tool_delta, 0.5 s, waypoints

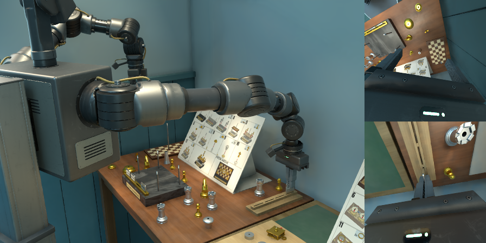R 355 617 1192, 0 100 0, -51 0 86, 2. L -207 363 1572, 0 100 0, 9 0 100, 110. Base. Camera 674, -1 30 95, 100 4 0

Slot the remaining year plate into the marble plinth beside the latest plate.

R526518455500500445498 L500500500 B500500500
